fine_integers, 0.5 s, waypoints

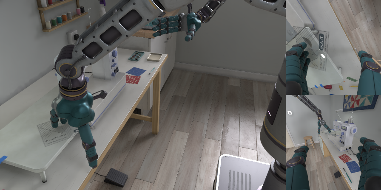R 710 -368 1009, 41 90 -12, 91 -41 2, 202, tips 0 -119 232, 37 116 235, 0 116 235, -37 116 235. L 873 430 835, 18 -11 -98, -83 52 -21, 202, tips 0 119 232, 37 -117 235, 0 -117 234, -37 -116 235. Camera 408 1013 1472, 28 -80 -53, -95 -33 0
71019,-36821,100942,-16152,-10575,-14518,20170,0,-11901,23208,3685,11633,23473,0,11633,23473,-3685,11634,23473,87326,43015,83529,-14598,26509,-2767,20170,0,11940,23193,3685,-11703,23468,0,-11673,23432,-3685,-11592,23496

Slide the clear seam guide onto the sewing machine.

70975,-36874,100973,-16151,-10576,-14522,20170,0,-11901,23209,3685,11633,23473,0,11633,23473,-3685,11633,23473,87573,44146,82129,-13869,26870,-2960,20170,0,11958,23179,3685,-11705,23471,0,-11654,23470,-3685,-11614,23482
